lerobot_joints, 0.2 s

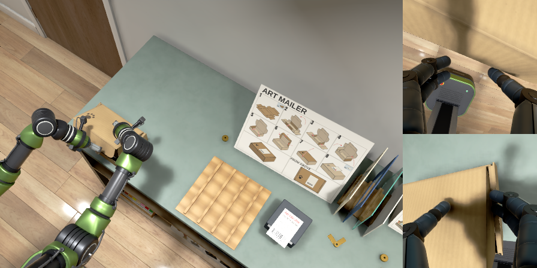R joints -6 35 68 56 -77 98, 733 -28 899, 27 31 -91, -9 -94 -34, 57, tips 0 -37 145, 12 36 147, -12 38 147. L joints -12 20 99 32 -89 124, 606 58 896, 14 0 -99, 30 -95 4, 53, tips 0 35 145, 12 -35 147, -12 -36 147. Torso joints 583. Base. Camera 367 -623 2207, 36 26 -90, 57 -82 0
{"right_j1.pos": -5.7, "right_j2.pos": 34.8, "right_j3.pos": 68.3, "right_j4.pos": 55.9, "right_j5.pos": -76.7, "right_j6.pos": 98.0, "right_grip.pos": 46, "right_thumb_x.pos": 0.0, "right_thumb_y.pos": -37.5, "right_thumb_z.pos": 145.5, "right_index_x.pos": 11.5, "right_index_y.pos": 35.6, "right_index_z.pos": 146.7, "right_middle_x.pos": -11.5, "right_middle_y.pos": 38.5, "right_middle_z.pos": 147.2, "left_j1.pos": -11.6, "left_j2.pos": 19.9, "left_j3.pos": 98.6, "left_j4.pos": 32.5, "left_j5.pos": -89.1, "left_j6.pos": 124.4, "left_grip.pos": 42, "left_thumb_x.pos": 0.0, "left_thumb_y.pos": 35.0, "left_thumb_z.pos": 145.1, "left_index_x.pos": 11.5, "left_index_y.pos": -35.1, "left_index_z.pos": 146.6, "left_middle_x.pos": -11.5, "left_middle_y.pos": -35.9, "left_middle_z.pos": 146.6, "t1.pos": 582.7, "forward.pos": 0.0, "left.pos": 0.0, "turn_left.pos": 0.0}

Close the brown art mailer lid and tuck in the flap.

{"right_j1.pos": -5.8, "right_j2.pos": 34.7, "right_j3.pos": 67.4, "right_j4.pos": 55.7, "right_j5.pos": -76.6, "right_j6.pos": 97.0, "right_grip.pos": 48, "right_thumb_x.pos": 0.0, "right_thumb_y.pos": -36.6, "right_thumb_z.pos": 146.2, "right_index_x.pos": 11.5, "right_index_y.pos": 35.0, "right_index_z.pos": 146.3, "right_middle_x.pos": -11.5, "right_middle_y.pos": 45.5, "right_middle_z.pos": 147.7, "left_j1.pos": -11.6, "left_j2.pos": 17.9, "left_j3.pos": 100.6, "left_j4.pos": 32.9, "left_j5.pos": -84.7, "left_j6.pos": 116.2, "left_grip.pos": 46, "left_thumb_x.pos": 0.0, "left_thumb_y.pos": 39.1, "left_thumb_z.pos": 145.7, "left_index_x.pos": 11.5, "left_index_y.pos": -35.4, "left_index_z.pos": 146.6, "left_middle_x.pos": -11.5, "left_middle_y.pos": -36.3, "left_middle_z.pos": 146.6, "t1.pos": 582.3, "forward.pos": -0.1, "left.pos": 0.0, "turn_left.pos": 0.0}
